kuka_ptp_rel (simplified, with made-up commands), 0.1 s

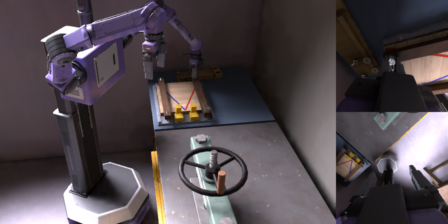R joints 152 31 54 83 3 -127 84, 470 -186 549, 0 0 -100, 0 -100 0, 94. L joints 154 65 -27 87 -39 -48 -5, 354 620 89, 0 0 -100, 6 -100 0, 18. Torso joints 734. Base. Camera 1007 -1280 1197, -33 75 -57, 92 40 -1

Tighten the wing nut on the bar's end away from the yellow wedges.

L: GRIP(0.0)
